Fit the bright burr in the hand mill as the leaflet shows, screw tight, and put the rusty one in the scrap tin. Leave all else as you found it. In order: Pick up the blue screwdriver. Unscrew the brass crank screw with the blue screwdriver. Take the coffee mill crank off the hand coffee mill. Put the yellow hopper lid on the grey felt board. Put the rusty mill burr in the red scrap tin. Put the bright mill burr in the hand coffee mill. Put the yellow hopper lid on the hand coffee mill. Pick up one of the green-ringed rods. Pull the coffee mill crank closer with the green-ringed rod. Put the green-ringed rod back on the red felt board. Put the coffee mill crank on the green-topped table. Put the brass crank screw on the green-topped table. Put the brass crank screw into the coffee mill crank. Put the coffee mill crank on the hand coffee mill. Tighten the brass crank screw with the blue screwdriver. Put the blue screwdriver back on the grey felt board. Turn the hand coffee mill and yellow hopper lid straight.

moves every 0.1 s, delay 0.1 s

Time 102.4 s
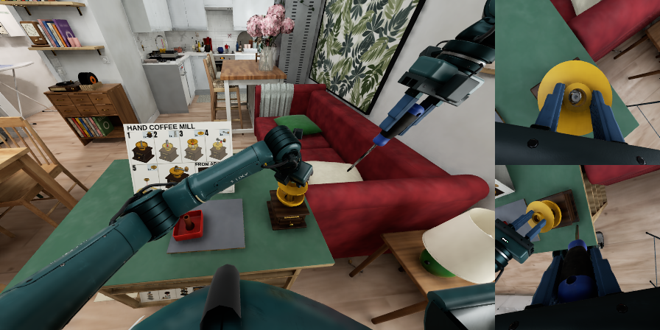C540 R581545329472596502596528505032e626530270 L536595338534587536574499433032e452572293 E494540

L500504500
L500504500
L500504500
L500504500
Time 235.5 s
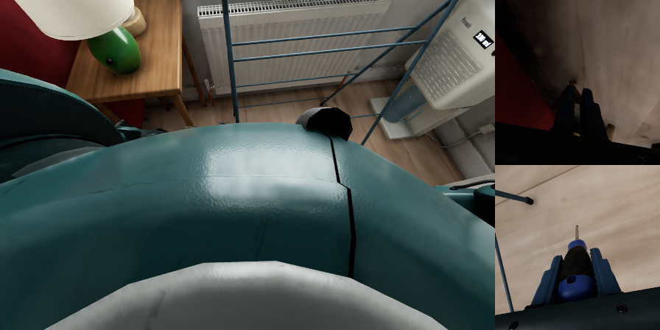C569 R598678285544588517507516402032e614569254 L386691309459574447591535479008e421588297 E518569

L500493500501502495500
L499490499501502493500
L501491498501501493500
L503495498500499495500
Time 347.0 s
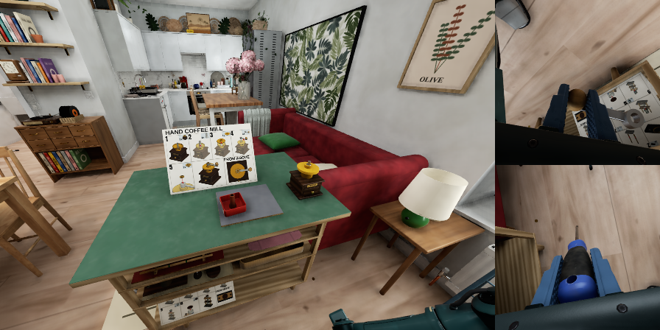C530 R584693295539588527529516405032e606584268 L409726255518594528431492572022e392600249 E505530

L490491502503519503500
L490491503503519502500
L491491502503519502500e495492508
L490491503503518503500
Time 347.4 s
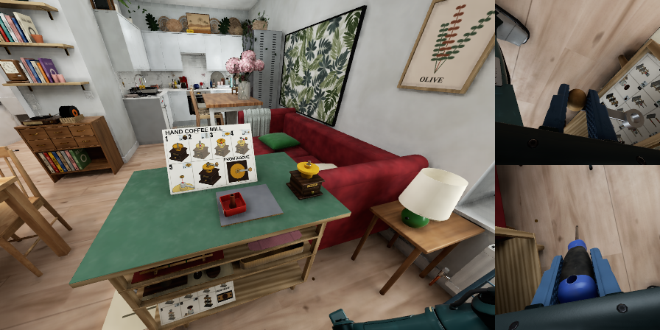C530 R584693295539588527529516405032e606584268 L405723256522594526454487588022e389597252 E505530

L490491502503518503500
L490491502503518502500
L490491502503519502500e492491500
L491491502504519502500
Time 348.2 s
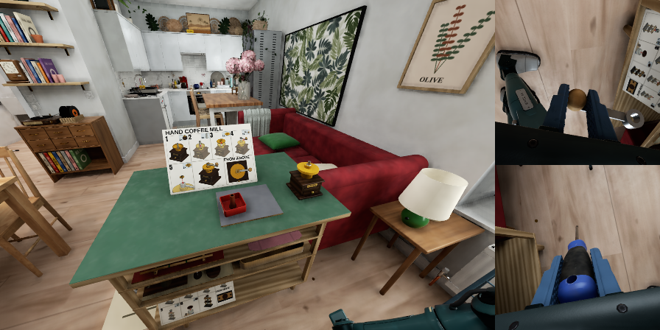C530 R584693295539588527529516405032e606584268 L397714257529593522507475597022e383589253 E505530

L491487501506518502500e490488496
L491487501506518502500
L491487501506517502500
L491487502505517502500
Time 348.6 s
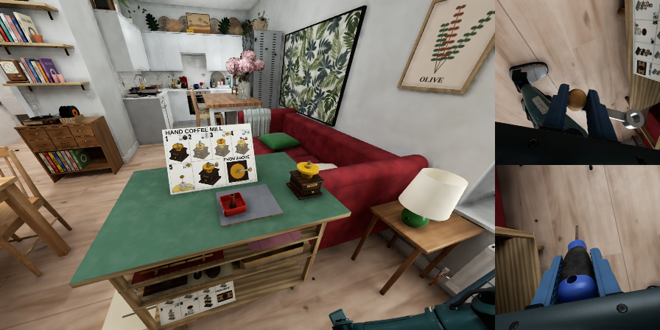C530 R584693295539588527529516405032e606584268 L393709257531592522532468589022e379583252 E505530

L491487501505518502500
L491487500505518501500
L491487500506518501500
L491487501506518502500
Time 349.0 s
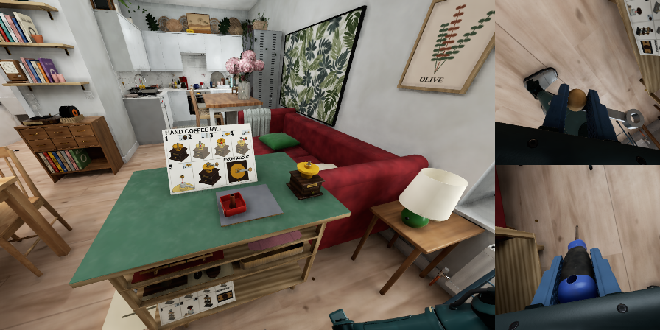C530 R584693295539588527529516405032e606584268 L389703258535592520555463575022e376578252 E505530

L491487501506518502500
L491485501506518502500
L491483500506517502500
L490480501507517501500
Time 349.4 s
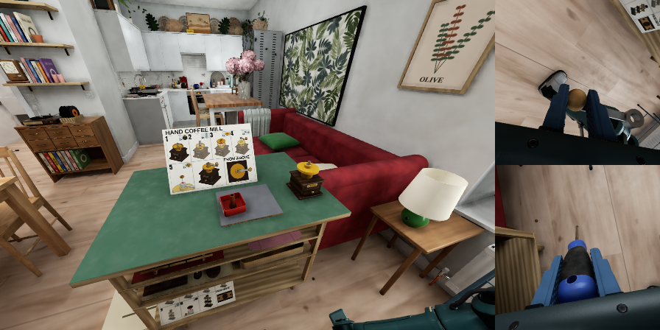C530 R584693295539588527529516405032e606584268 L385697258537591518574460554022e373572251 E505530

L490477501509517501500
L490474502509516501500
L491473502509516501500
L491473502509517500500
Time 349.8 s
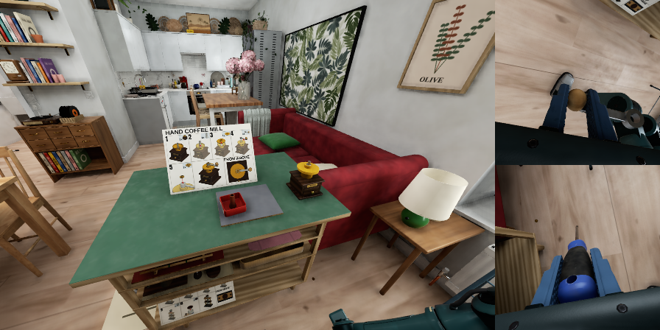C530 R584693295539588527529516405032e606584268 L381687258540590520585456530022e370563248 E505530

L490472502510517500500
L490472501510516500500
L491473501510516500500
L491472502510516501500
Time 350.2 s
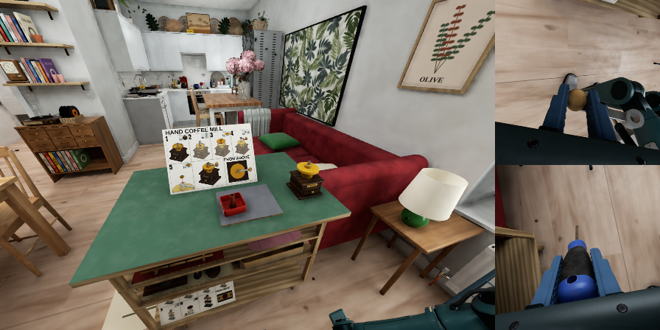C530 R584693295539588527529516405032e606584268 L377675259544587522589454502022e367554243 E505530

L491471502510516501500
L491467502511515501500
L492463503512514501500
L492457504513513502500
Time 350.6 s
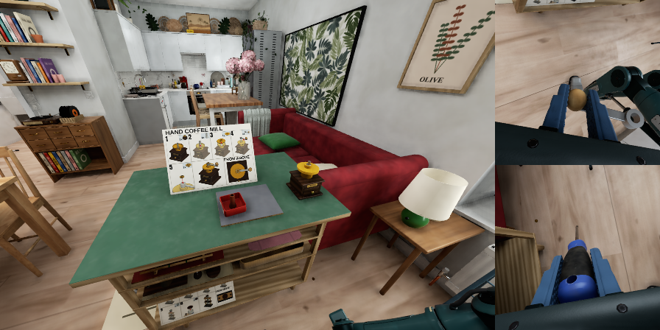C530 R584693295539588527529516405032e607584268 L373661260548584525587458475022e366543236 E505530

L493453506514512501500
L494450506515511501500
L495449506515510501500
L496449508515509501500
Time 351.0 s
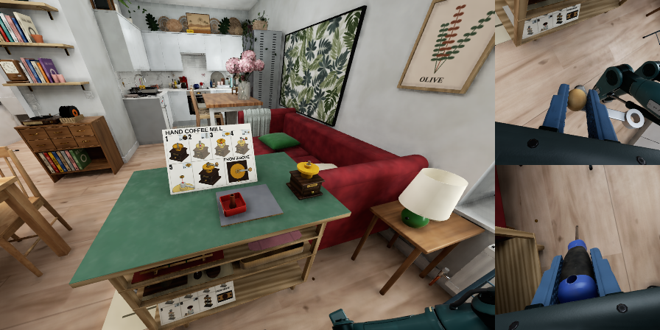C530 R584693295539588527529516405032e606584268 L371640262551579534582468453022e368529225 E505530

L497450511515509502500
L501451515514507502500
L504451520513505502500
L507451525513503502500
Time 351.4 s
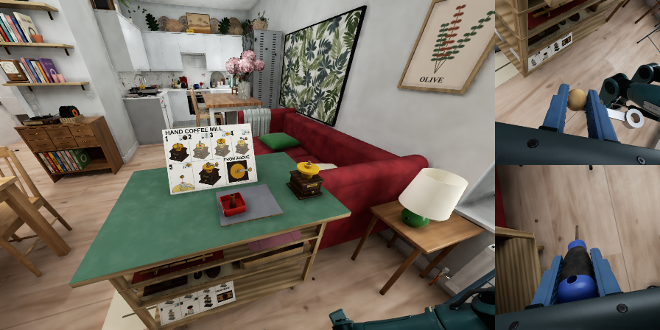C530 R584693295539588527529516405032e606584268 L371620268552573545577482439022e373517215 E505530

L509452527512502502500
L511456530511502502500
L513461532510501502500
L517470535509500502500
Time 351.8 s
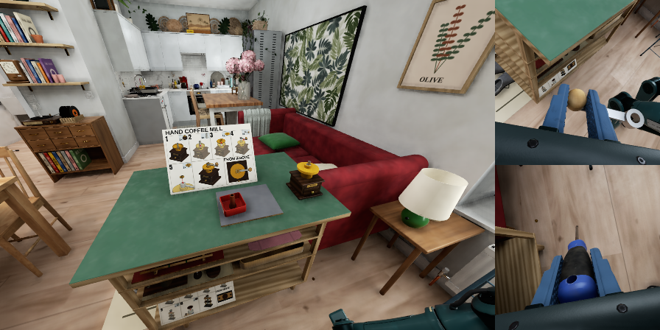C530 R584693295539588527529516405032e606584268 L375601281551567554576495435022e378510209 E505530

L521480538506499502500
L526491541504499501500
L529499543502498500500
L522502531
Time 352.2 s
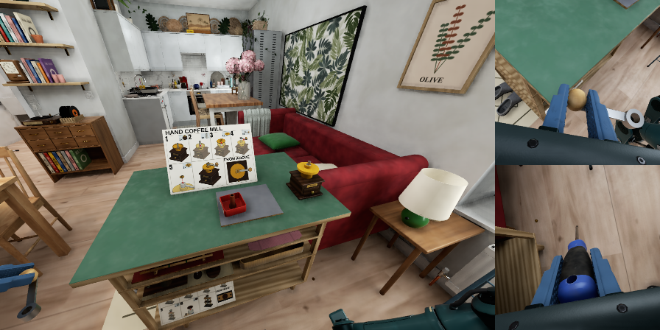C530 R584693295539588527529516405032e606584268 L386596298549564559577501436022e377511212 E505530

L510501513
hold
hold
L512502518500499500500
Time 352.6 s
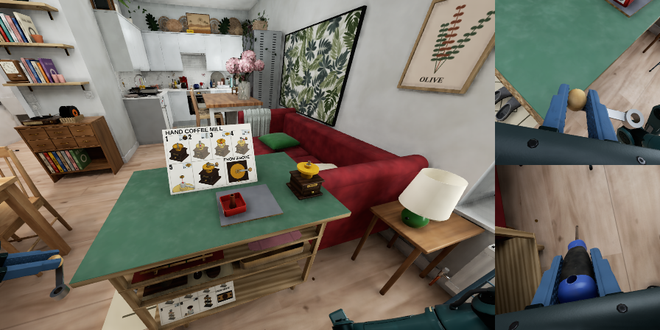C530 R584693295539588527529516405032e606584268 L388596302548564560577501437022e376512214 E505530

L525504537500498501500
L533505546500498501500
L532504545500497500500
L532504545501497500500
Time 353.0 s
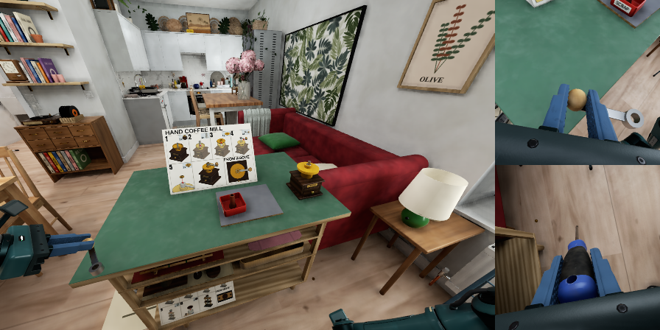C530 R584693295539588527529516405032e606584268 L400598319546564561579502439022e372516226 E505530

L531504544
L528504541501498500500
L524503536500497500500
L523502534
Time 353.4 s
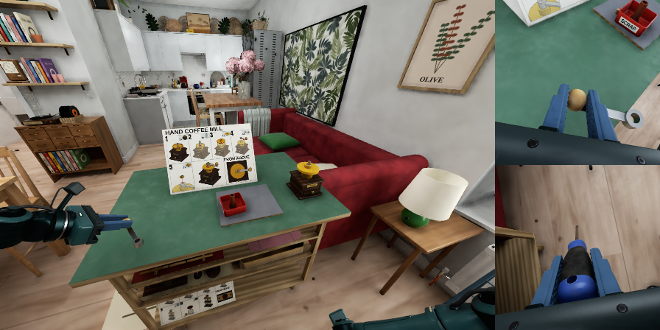C530 R584693295539588527529516405032e606584268 L412600336544564563581503441022e371520243 E505530

L523503534501498501500
L523504534501498501500
L523505535
L522507537500499500500
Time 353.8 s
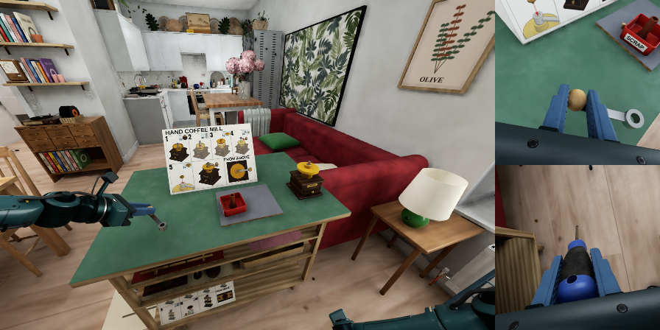C530 R584693295539588527529516405032e606584268 L422601351542564564582504443022e375520261 E505530

L520510535
L517512532501499500500
L513512527
L510511522
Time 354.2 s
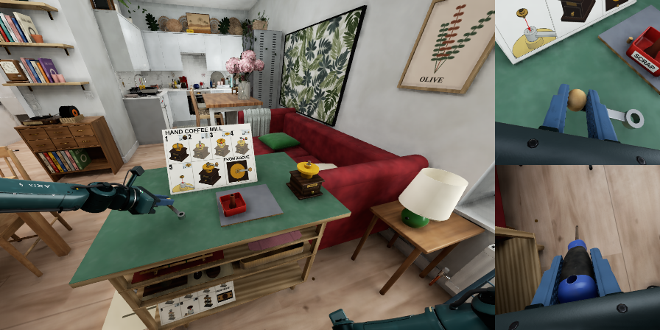C530 R584693295539588527529516405032e606584268 L429606364541564565583504444022e381525275 E505530

L508509516
L505506510
L502503505
hold
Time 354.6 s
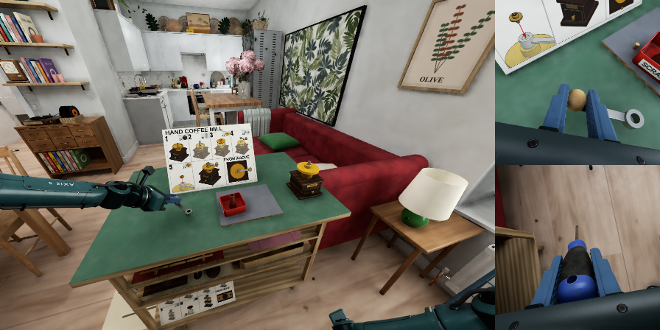C530 R584693295539588527529516405032e606584268 L431609369541564565583504444022e384528279 E505530

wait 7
Le503496503
Le504495503
Le504494503
Le505493504
Le506493504
L500502500499500500500e506494506
L500506500499500499500e506498507
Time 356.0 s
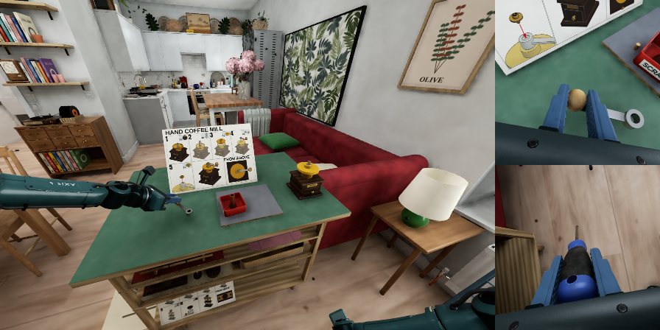C530 R584693295539588527529516405032e606584268 L432609369541564565583504444022e384527280 E505530

L500512501499500498500
L499519501498500497500
L499521501498500497500e510504513
L500516500e513498514
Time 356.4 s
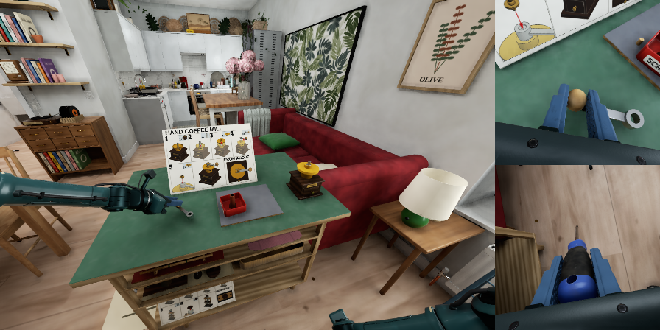C530 R584693295539588527529516405032e607584268 L432616369543564563583499444022e387529283 E505530

L499509501e512494511
L499504501500499500500e507496506
L499501500e502499502
Le499501499
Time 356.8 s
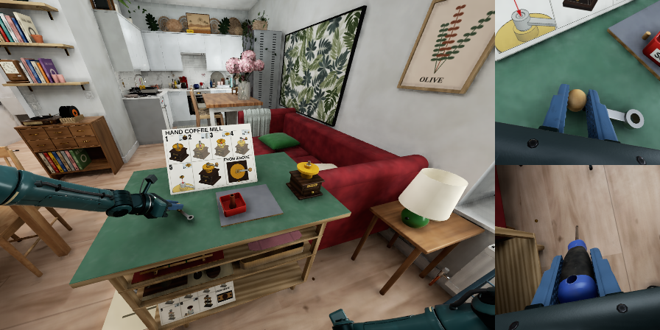C530 R584693295539588527529516405032e606584268 L431618369543564563583499444022e390528287 E505530

hold
hold
L500500500
L500501500
L500502500
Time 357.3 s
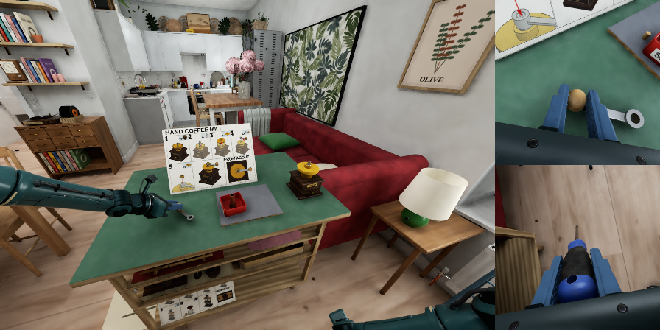C530 R584693295539588527529516405032e607584268 L431618369543564563583499444022e390528286 E505530

L500503500e504499504
L500503500e507496506
L500503500
L500503500
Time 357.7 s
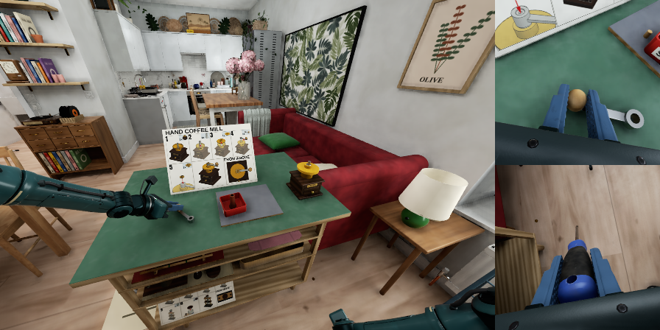C530 R584693295539588527529516405032e606584268 L431620369543564563583499444022e391528288 E505530

L500503500e506498505
L500503500e509496507
L500500500e498500498
Le494504496
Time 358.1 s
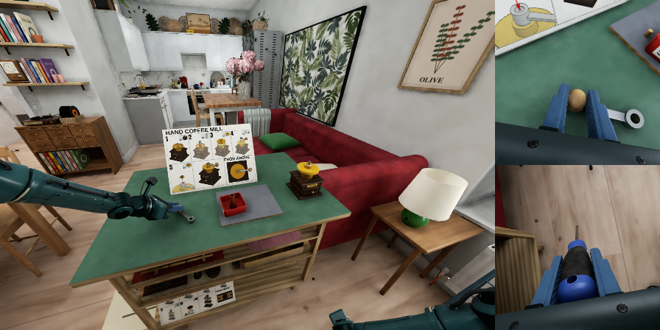C530 R584693295539588527529516405032e606584268 L431620369544564563583499444022e393527289 E505530

hold
L500500500
hold
hold
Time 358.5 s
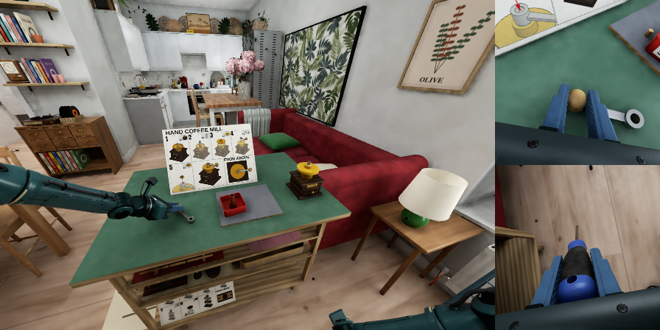C530 R584693295539588527529516405032e606584268 L431620369543564563583499444022e392528288 E505530

L500500500500500500520
hold
hold
hold
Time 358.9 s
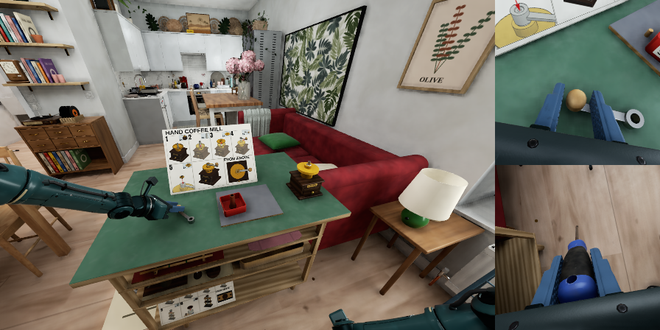C530 R584693295539588527529516405032e606584268 L431620369543564563583499444042e392528288 E505530

hold
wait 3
L499497499
L498494497
L497488494
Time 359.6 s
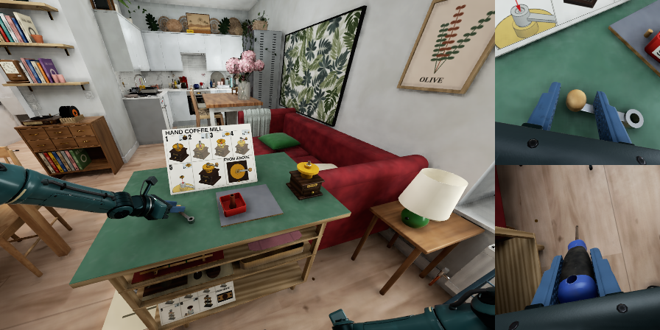C530 R584693295539588527529516405032e606584268 L431619369543564563583499444042e391527288 E505530

L495482491
L493476486
L491473481
L490471474
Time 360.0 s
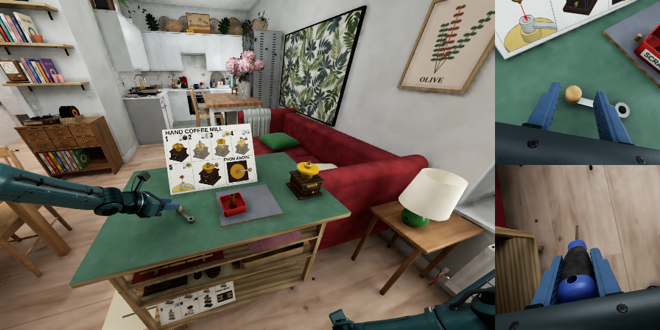C530 R584693295539588527529516405032e606584268 L428610363543564564583499445042e387519280 E505530

L489471468e493468469
L487473462499501500500e495468467
L484477459e497469465
L479484457500502500500e499473466
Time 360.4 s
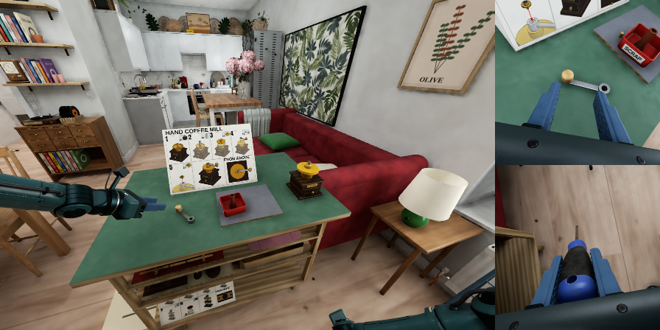C530 R584693295539588527529516405032e606584268 L422598348543564563583499444042e384507266 E505530

L474490457e503475470
L470495457500502500500e505479475
L468498457500503500500
L467500456500503500500e500489475
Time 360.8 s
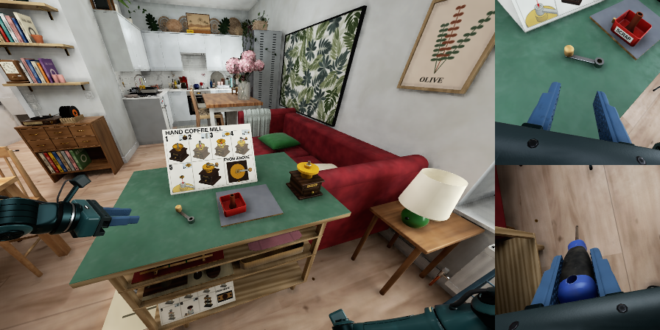C530 R584693295539588527529516405032e606584268 L410595330545564562581499442042e385498254 E505530

L466500456500503500490e500491476
L467500456500503500500e503491481
L466500457500503501500e504492485
L466499457500503501500e500496480
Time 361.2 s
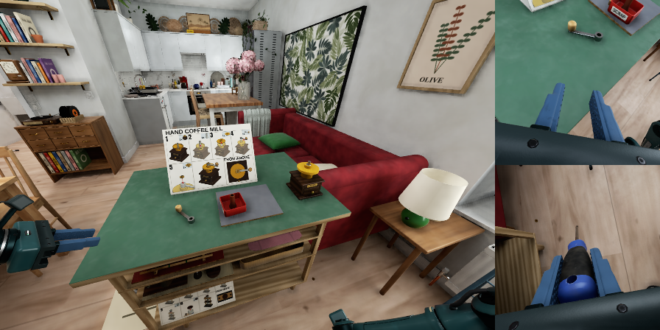C530 R584693295539588527529516405032e606584268 L397595311548564561579499439032e385494245 E505530

L466499457e498498481
L466500456499503500500
L467502457499503501500
L470508459498503500500
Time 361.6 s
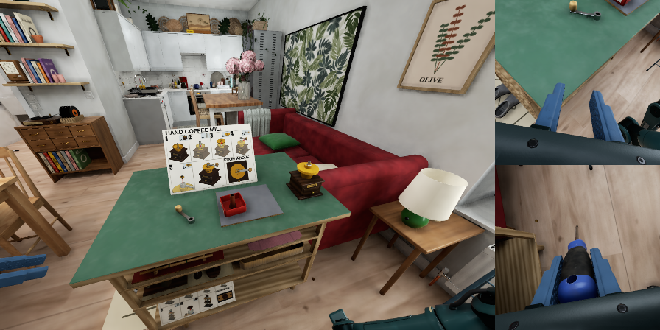C530 R584693295539588527529516405032e606584268 L383595293549564558577499436032e384494238 E505530

L473515461497502500500e491512501
L478526464494502500500
L484535467492502500500
L488542470491501499500
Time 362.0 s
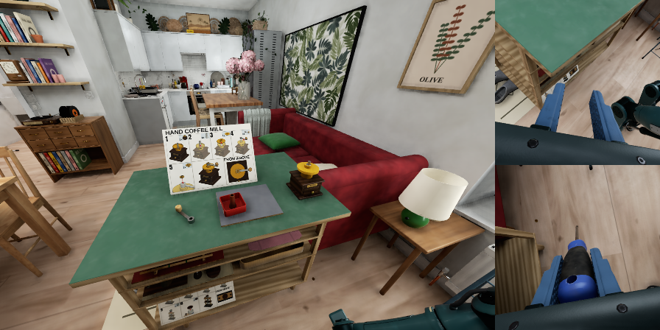C530 R584693295539588527529516405032e606584268 L374605277552568552575494434032e379501239 E505530

L490546471491501499500
L492549474490500499500
L494550477488499499500e485535509
L498551481487497500500e487535509
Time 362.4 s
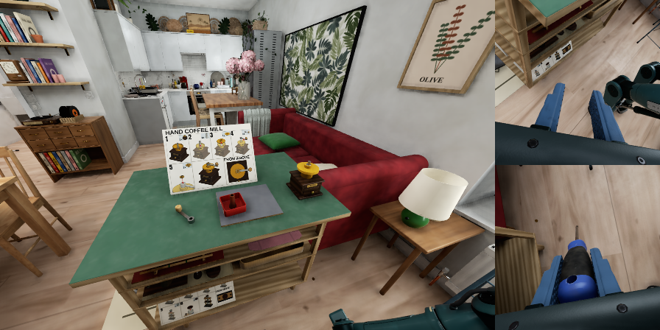C530 R584693295539588527529516405032e606584268 L370625266553574541574482435032e372516241 E505530

L501552486487494500500
L504553490486492500500
L505554492485492500500
L507553494485491500500
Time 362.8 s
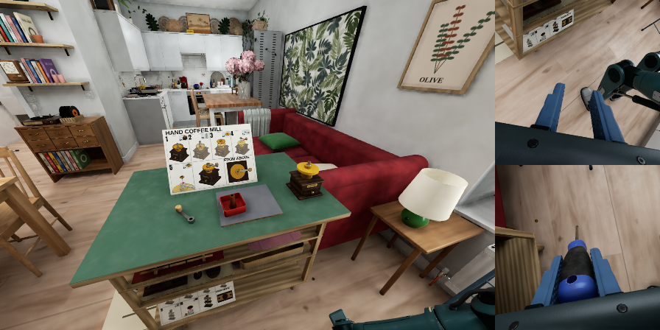C530 R584693295539588527529516405032e606584268 L372648261550581531580470448032e367532242 E505530

L507552495486490500500
L509548496487489501500
L510545496488487502500
L512541497489486502500
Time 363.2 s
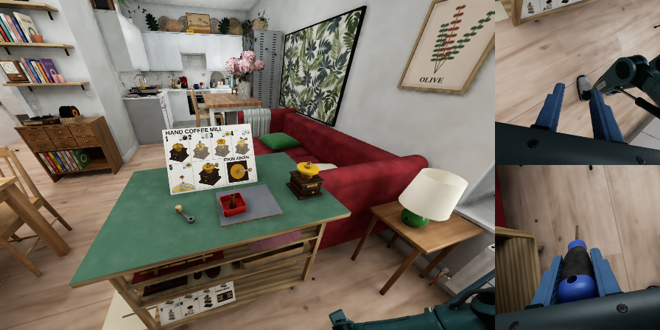C530 R584693295539588527529516405032e606584268 L375669259546586522587462468032e366548240 E505530

L512539498490485503500
L513538498490485503500
L513538498490484503500
L514538498490484504500
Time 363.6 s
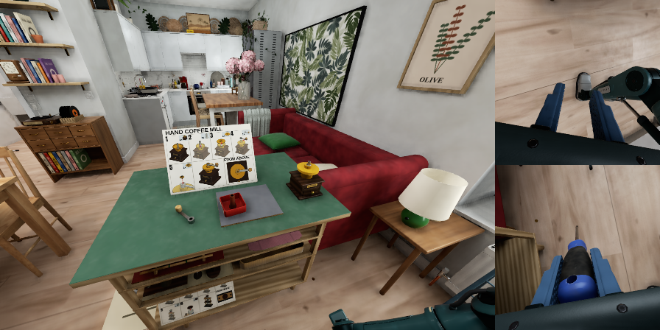C530 R584693295539588527529516405032e606584268 L381685258538591519593463494032e368561239 E505530

L514538498490484504500
L515537497491484504500
L517536497491484505500
L521536495491485506500
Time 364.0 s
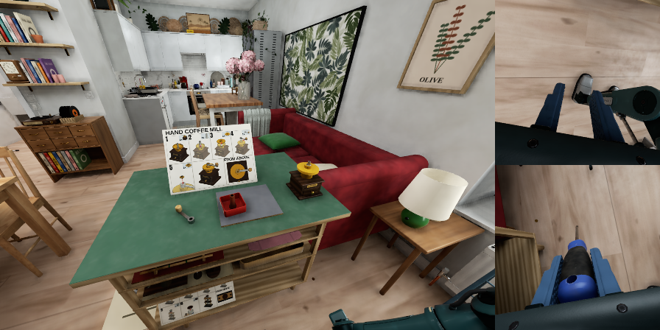C530 R584693295539588527529516405032e606584268 L387701257528595514593469521032e372575240 E505530

L524535496492485507500
L526535494493485508500
L528534494493485508500
L528534494493485509500
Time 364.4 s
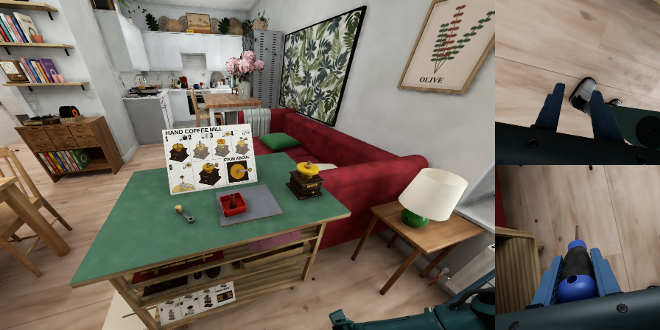C530 R584693295539588527529516405032e606584268 L398716255515598508588482544032e380588243 E505530

L528533495493486509500
L526529494494487508500
L521524495495489507500
L515517496496492505500
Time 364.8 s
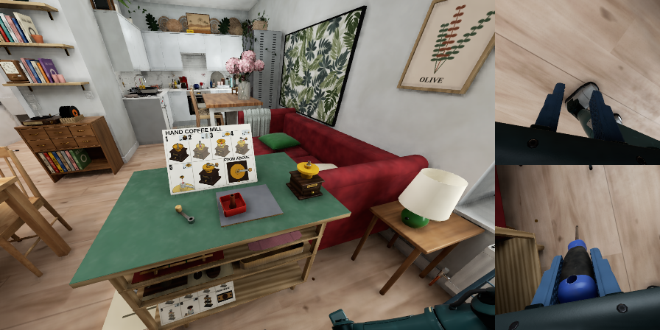C530 R584693295539588527529516405032e606584268 L409729253503600502579497561032e392601246 E505530

L509510498498496503500
L504504499499498501500
hold
hold
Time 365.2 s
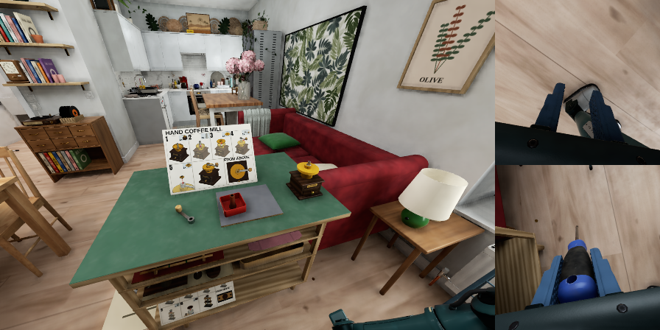C530 R584693295539588527529516405032e606584268 L411731252500600500577500564032e395603247 E505530

hold
R500501500 L500501500e499502497
R500503500 L500504500e499504497
R500507500e501507500 L500507499e500508498
R500510500e500511500 L500511500e500511500
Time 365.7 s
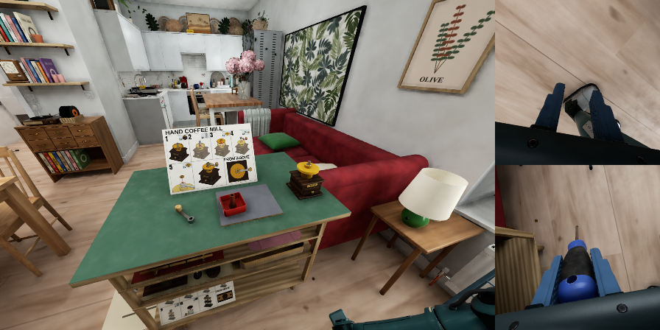C530 R584693295539588527529516405032e606585268 L411731252500600500577500564032e395604246 E505530

R500515500e500515500 L500515500e500515500
R500518500e500518500 L500518500e500519500
R500521500e499521500 L500521500e501521500
R500524500e498523500 L500525500e504524501
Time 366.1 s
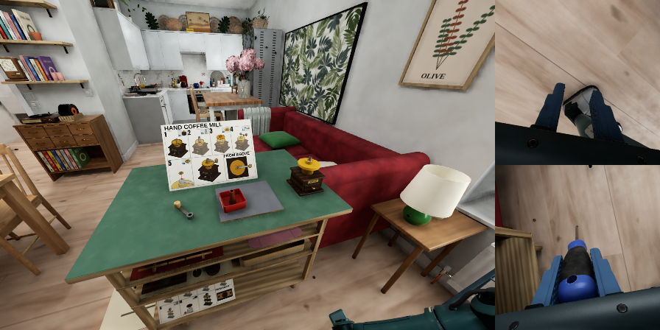C530 R584694295539588527529516405032e606586268 L411732252500600500577500564032e395605246 E505530

R500525500e498524500 L500526500e504525501
R500523500e499523500 L500523500e502523500
R500521500e500521500 L499521500e500521500
R500520500e500520500 L500520500e499520500
